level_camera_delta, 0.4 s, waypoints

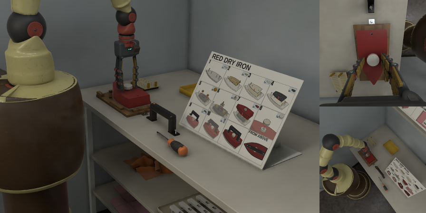R -128 608 1790, 0 100 0, -83 0 -55, 56. Base. Camera 701, 0 37 93, 100 -1 0

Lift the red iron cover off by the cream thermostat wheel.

R499500499501500500452 B500500500
